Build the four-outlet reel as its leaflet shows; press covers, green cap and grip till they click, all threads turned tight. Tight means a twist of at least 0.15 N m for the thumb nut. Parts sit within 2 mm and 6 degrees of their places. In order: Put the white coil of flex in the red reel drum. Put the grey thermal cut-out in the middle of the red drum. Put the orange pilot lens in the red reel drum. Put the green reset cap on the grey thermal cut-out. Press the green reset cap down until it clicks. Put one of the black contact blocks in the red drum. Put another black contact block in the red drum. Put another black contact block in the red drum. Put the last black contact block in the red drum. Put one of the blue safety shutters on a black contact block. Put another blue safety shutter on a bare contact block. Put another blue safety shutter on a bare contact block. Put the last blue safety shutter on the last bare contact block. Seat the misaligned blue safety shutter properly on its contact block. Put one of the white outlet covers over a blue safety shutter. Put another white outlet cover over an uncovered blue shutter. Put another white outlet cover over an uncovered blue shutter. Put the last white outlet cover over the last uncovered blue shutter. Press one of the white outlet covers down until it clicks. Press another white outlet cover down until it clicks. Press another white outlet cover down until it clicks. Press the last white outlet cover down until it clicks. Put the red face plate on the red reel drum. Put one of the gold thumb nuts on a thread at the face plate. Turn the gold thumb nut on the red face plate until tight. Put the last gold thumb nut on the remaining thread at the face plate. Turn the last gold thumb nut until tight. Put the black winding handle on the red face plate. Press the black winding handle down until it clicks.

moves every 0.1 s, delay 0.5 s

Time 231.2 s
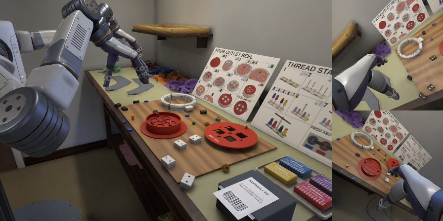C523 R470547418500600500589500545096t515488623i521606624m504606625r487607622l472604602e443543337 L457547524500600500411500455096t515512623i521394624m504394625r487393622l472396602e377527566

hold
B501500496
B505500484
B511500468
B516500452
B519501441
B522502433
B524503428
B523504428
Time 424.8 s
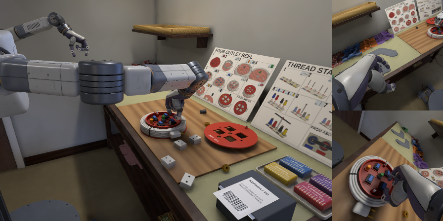C523 R509592448498600503457497590011t517529606i518565608m506543574r490540566l479539559e465535372 L382550567510593464405498469027t515486624i521423625m506466576r491468567l480466561e277530563

Rt500503500i501495500
Rt500503500i500495500
R500501500t500504500
Ri500497500
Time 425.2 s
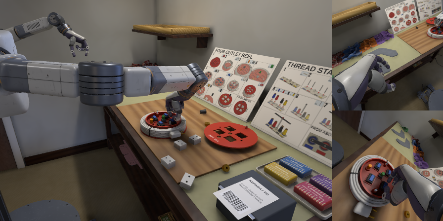C523 R509595448498600503457497590003t517533606i518558608m506543574r490540566l479539559e465536371 L382550567510593464405498469027t515486624i521423625m506466576r491468567l480466561e277530563

Rt500503500
R500500500t500503500
R500496500t500504500
R500490500t500504500
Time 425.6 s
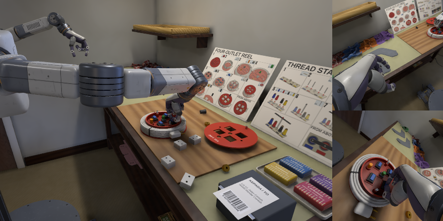C523 R509596448498600503457497590000t517536606i519553608m506543574r490540566l479539559e465536372 L382550567510593464405498469027t515486624i521423625m506466576r491468567l480466561e277530563

R500483500t500501499i500498499
R500479500i501497499m500500498r500500498l500500499
R500480500l500500498
R500484500t501501499m500500498r500500497
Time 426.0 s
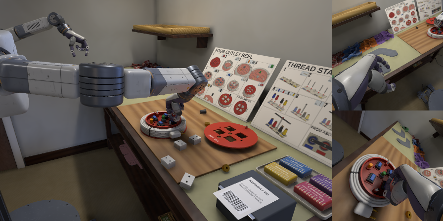C523 R509595448498600503457497590000t517540607i519552608m506543574r490540566l479539559e465536371 L382550567510593464405498469027t515486624i521423625m506466576r491468567l480466561e277530563

R500492500i500498499m500500498r500501498l500500498
hold
Rt500502499
hold
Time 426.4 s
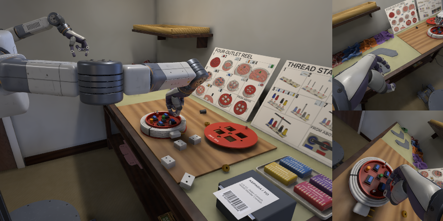C523 R509588448499600503457497590000t517539606i520551608m506543572r490540565l479539558e465534371 L382550567510593464405498469027t515486624i521423625m506466576r491468567l480466561e277530563

hold
Rt500501501i500500502
Rt501493508i498511511
Rt500475517i496532518m500500502r500500501
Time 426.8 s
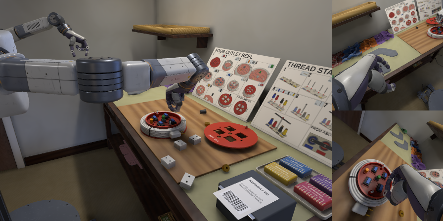C523 R509586448498600503457497590000t517539606i519551608m506543570r490541563l479539557e465533371 L382550567510593464405498469027t515486624i521423625m506466576r491468567l480466561e277530563

Rt499457516i496547513r500500502l500500502
Rt498460509i498542504m500500504
Rt499474501r499500502
Rt498488499i500509498l500500502
Rt499494498r500499501
Rt499496499i500501500
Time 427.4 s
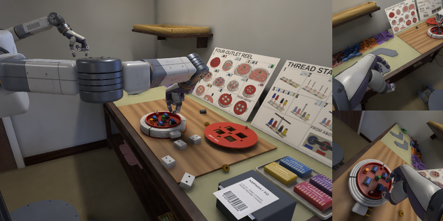C523 R509586448498600503457497590030t518517623i515581626m506543572r491541563l479539557e465533371 L382550567510593464405498469027t515486624i521423625m506466576r491468567l480466561e277530563

hold
Rt500503501i500498501
R501498497500503500500t500517501i500488501
R502496492500508500500i500488501
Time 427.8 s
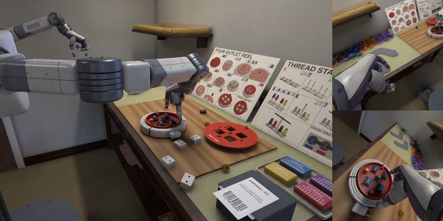C523 R509586448498600503457497590069t515490624i515605624m506543575r490541565l478539559e465533371 L382550567510593464405498469027t515486624i521423625m506466576r491468567l480466561e277530563

R503496488500513500500t500513500i500487500e493494481
R504498486500517500500t500513500i500488500
R504499485500519500500t500515500i500488500
R505500483500520500500t500513500i500487500
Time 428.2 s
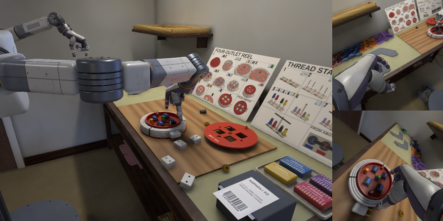C523 R509586448498600503458497591064t515493624i515601625m506543575r490540566l478539560e465533370 L382550567510593464405498469027t515486624i521423625m506466576r491468567l480466561e277530563

R505500482500520500500t500504500i500490500
R505500481499519500500t500502500i500495500
R505500481499519500500t500501500i500497500
R506500481499520500500t500503500
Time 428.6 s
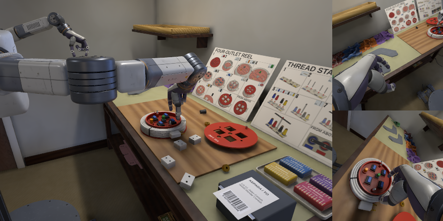C523 R510585443499600503477497597036t515512624i515584625m506543575r490540566l478539560e462531362 L382550567510593464405498469027t515486624i521423625m506466576r491468567l480466561e277530563

R506500481500520500500t500501500i500496500m500500499l500500499
R505500481500520500500i500499500m500501500l501500500e488497482
R505500481499519500500t500501500e488494484
R505500482499519500500
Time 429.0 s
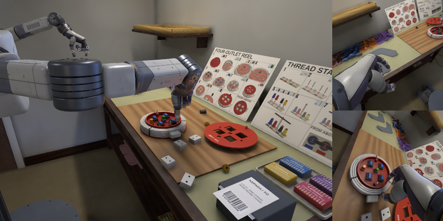C523 R512585436500600502504498600026t515518624i515575625m506543575r490540566l478539560e457531353 L382550567510593464405498469027t515486624i521423625m506466576r491468567l480466561e277530563

R505501482499519500500
R505503482500520500500
R506505480500520500500
R506506480499520500500
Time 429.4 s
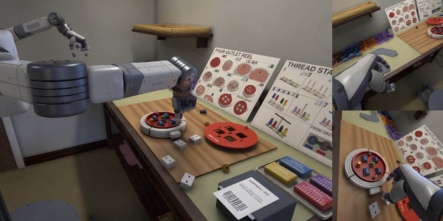C523 R514585428500600502530498595024t515520624i515573625m506544574r490540566l479539560e452530346 L382550567510593464405498469027t515486624i521423625m506466576r491468567l480466561e277530563

R506508480499520500500
R506509480499520500500
R506510481500519500500
R505509482500517500500
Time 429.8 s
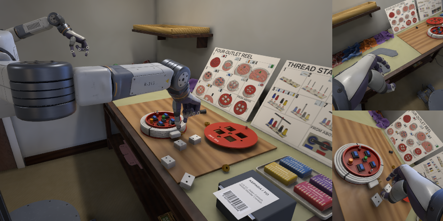C523 R516586421500600501554499584023t515520624i515573625m506544574r490540566l479539560e448530341 L382550567510593464405498469027t515486624i521423625m506466576r491468567l480466561e277531563

R503507488500512500500
hold
R500501499
hold
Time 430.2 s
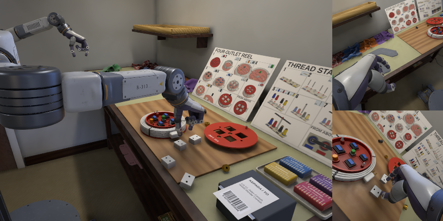C523 R519589413500600500574499567023t515520624i515573625m506544574r490540566l479539560e444532337 L382550567510593464405498469027t515486624i521423625m506466576r491468567l480466561e277531563

hold
R494505504500501500500
R488511508
R485516510499501501500
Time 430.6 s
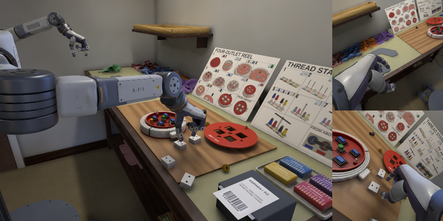C523 R519591410501600500581499559023t515520624i515573625m506544574r490540566l479539560e443532336 L382550568510593464405498469027t515486624i521423625m506466576r491468567l480466561e277531563

R488517508499501501500
R493517505
R497517502
R499511500
hold
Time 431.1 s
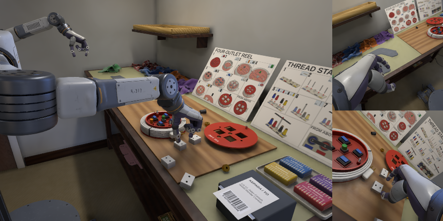C523 R516594412500600500582500558023t515520624i515573625m506544574r490540566l479539560e443533336 L382550567510593464405498469027t515486624i521423625m506466576r491468567l480466561e277531563

hold
hold
Rt500505500i500495500
hold
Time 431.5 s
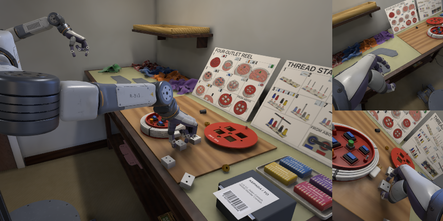C523 R514601413500600499582501557023t515520624i515573625m506544574r490540566l479539560e444534336 L382550567510593464405498469027t515486624i521423625m506466576r491468567l480466561e277531563

Ri500495500
Rt500504500i500495500
Rt500504500i500495500
Rt500501500i500497500
Rt500506498i501493498m500499499l500500499
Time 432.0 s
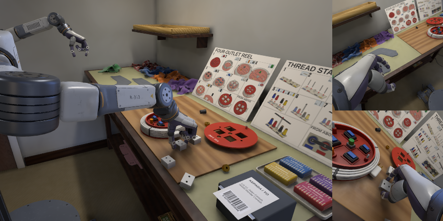C523 R514601414500600499582501557018t515524624i515570625m506544574r490540566l479539560e444534336 L382550567510593464405498469027t515486624i521423625m506466576r491468567l480466561e277531563

Rt501514496i502486495m500500497r500500497l500500497
Rt502520494i503481493
Rm500500497r500500497
R500495500t501520494m500500497r500500497l501500498
R500487500m500500497r500500497l501501498
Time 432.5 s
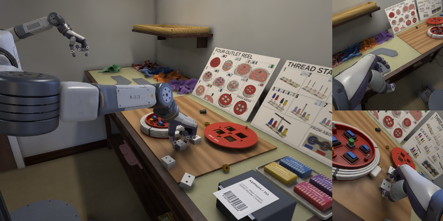C523 R514600414500600499582501557015t515525625i515567626m506544574r490540566l479539560e444534336 L382550567510593464405498469027t515486624i521423625m506466576r491468567l480466561e277531563

R500474501m500500497l501501498
R500462503m500500497r500500497l500500498e496491497
R498461514501502499500
R494470533501504500500t502519494m500500497r500501497l500500498
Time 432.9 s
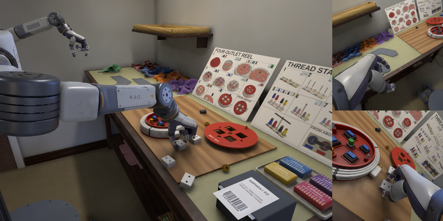C523 R514600413500600499582501557013t516527624i516565625m507544571r490540563l479539557e444534336 L382550567510593464405498469027t515486624i521423625m506466576r491468567l480466561e277531563

R491484549500506500500
R491493558499507500500m500500497l500501498
R491499559499507500500
R491502555500507500500m500501498r499501499l500501499e527488543
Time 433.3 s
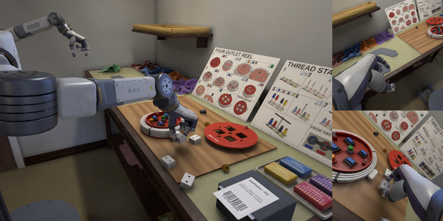C523 R514590414500600500582500557013t515527624i516565625m507544567r491540559l479540554e443531336 L382550567510593464405498469027t515486624i521423625m506466576r491468567l480466561e277530563

R493506543501506500500e520491535
R495514525
R498515510r500502499l500501499
R499510502
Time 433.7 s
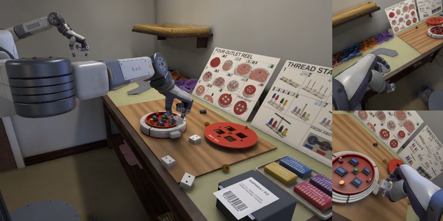C523 R511583433500600500587500550013t515527624i516565625m507544564r491541557l479540552e453527348 L382550567510593464405498469027t515486624i521423625m506466576r491468567l480466561e277530563

hold
hold
hold
hold
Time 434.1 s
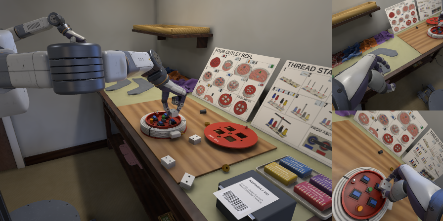C523 R508587447500600500590500544013t515527624i516565625m507545563r490541556l478541551e459525358 L382550568510593464405498469027t515486624i521423625m506466576r491468567l480466561e277530563

hold
R498502500498501495500
R496505501497502490500
R494507502497502487500
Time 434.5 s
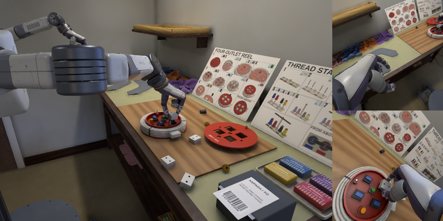C523 R508588448500600500590500544013t515527624i516565625m507545563r490543556l478542551e459525359 L382550567510593464405498469027t515486624i521423625m506466576r491468567l480466561e277530563

R495507501497502487500
R497505500
R499504500t503519495
R500503500500500499500
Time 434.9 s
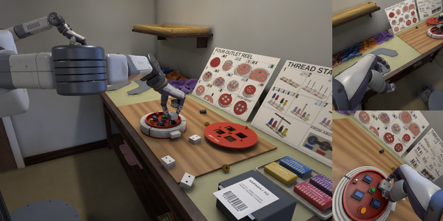C523 R508589448506600498590495543013t515527624i516565625m507545563r490543556l478542551e460526359 L382550567510593464405498469027t515486624i521423625m506466576r491468567l480466561e277530563

R501502500
R502501500
R503501499500500501500
R502501500501500503500
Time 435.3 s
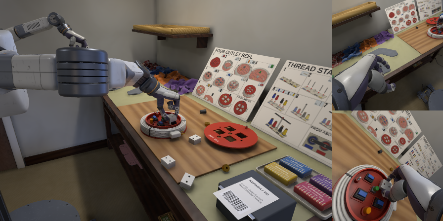C523 R507591448517598495590486542013t515527624i516565625m507545563r490543556l478542551e460527360 L382550567510593464405498469027t515486624i521423625m506466576r491468567l480466561e277530563

R502502499501500504500
R503502499502500507500
R503503499502500510500
R503504499502500511500
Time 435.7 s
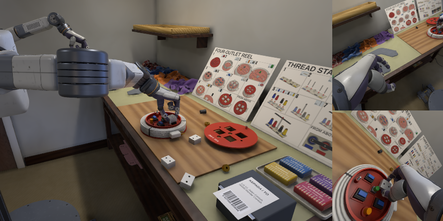C523 R507592448518598495590486542013t516527624i516565625m507545563r490543556l478542551e460527360 L382550567510593464405498469027t515486624i521423625m506466576r491468567l480466561e277530563

R502504499502500510500
R502504499501500507500
hold
hold
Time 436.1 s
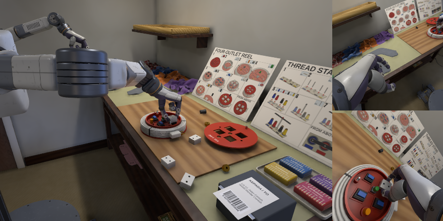C523 R508592448509600498590493542013t517527624i515565625m507545563r490543556l478542551e460527359 L382550567510593464405498469027t515486624i521423625m506466576r491468567l480466561e277530563

hold
hold
hold
hold
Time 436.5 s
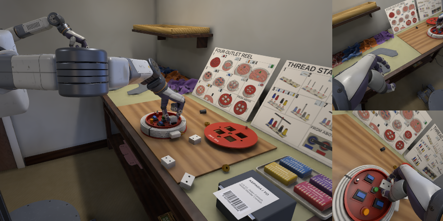C523 R508592448500600499591501542013t517527624i515565625m507545563r490543556l478542551e460527360 L382550567510593464405498469027t515486624i521423625m506466576r491468567l480466561e277530563

Rt500519494
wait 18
R500500499501500500500
R500497499502499501500
R501495498505498503500
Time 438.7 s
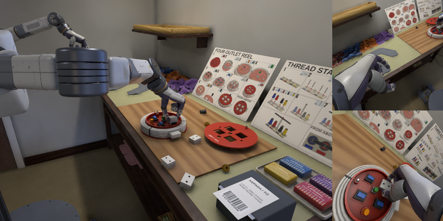C523 R508592448500600499591501542013t516527624i515566625m507545563r490543556l478542551e460527360 L382550567510593464405498469027t515486624i521423625m506466576r491468567l480466561e277530563

R502494497509497505500e493498487
R502493497512497507500e492500485
R502492497512497507500
R501494498508498504500
hold
R500500500501500500500
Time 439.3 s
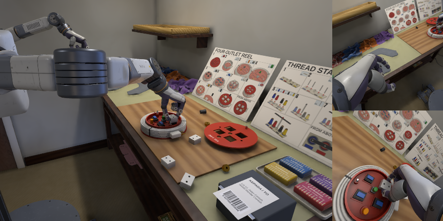C523 R508591447497600503590501543013t515527624i515566625m507545563r490543556l478542551e459527357 L382550567510593464405498469027t515486624i521423625m506466576r491468567l480466561e277530563

hold
R500500500
hold
hold
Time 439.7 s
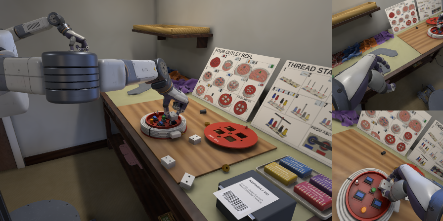C523 R509588447490598516588501547013t515527624i515566625m507545563r490543556l478542551e456528353 L382550567510593464405498469027t515486624i521423625m506466576r491468567l480466561e277530563

R502502501496500503500
R503504501493501505500
R504506502490501506500
R504506502490501506500
R502505501
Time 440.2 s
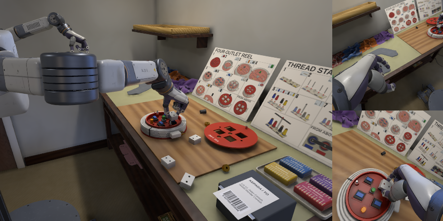C523 R509588447490598517589501546013t515527624i515566625m507545563r490543556l478542551e456528353 L382550567510593464405498469027t515486624i521423625m506466576r491468567l480466561e277530563

R501504500497501502500
R499503499
R499502500500500500500
R498501501
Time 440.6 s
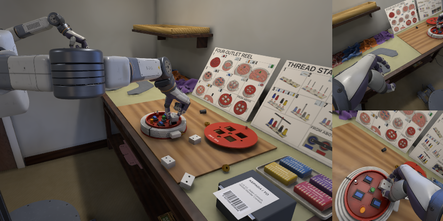C523 R510590447483598506589513545013t515527624i515566625m507545563r490543556l478542551e460526359 L382550567510593464405498469027t515486624i521423625m506466576r491468567l480466561e277530563

R497501501
R497501501500500498500
R497502500499500496500
R497503500498500492500
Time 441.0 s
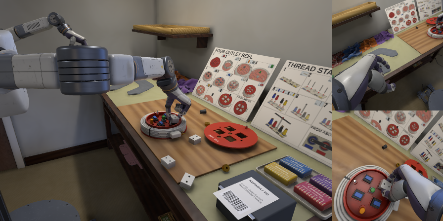C523 R510592447481598504589515544013t515527624i515566625m507545563r490543556l478542551e460526361 L382550567510593464405498469027t515486624i521423625m506466576r491468567l480466561e277530563

R498503500498500490500
R498502500498500489500
R498502500498500491500
R499501501499500494500
